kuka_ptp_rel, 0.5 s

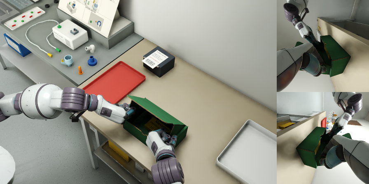R joints 84 59 -45 127 55 -43 -48, 751 -154 115, 87 0 -50, 0 100 0, 0, tips 21 48 153, 25 70 155, 9 56 78. L joints 83 44 -45 128 41 -56 -41, 747 51 118, 87 1 -49, -1 100 -1, 0, tips 22 -49 153, 25 -65 155, 9 -55 78. Torso joints 278. Base. Camera 223 -467 1083, 48 44 -76, 67 -74 0

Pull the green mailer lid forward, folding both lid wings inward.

R: GRIP(10.1)
R: SET_thumb({thumb_x -0.9, thumb_y -11.7, thumb_z 0.1})
R: SET_index({index_x -1.7, index_y 9.6, index_z -0.2})
R: SET_middle({middle_x 0.0, middle_y -2.5, middle_z 11.7})
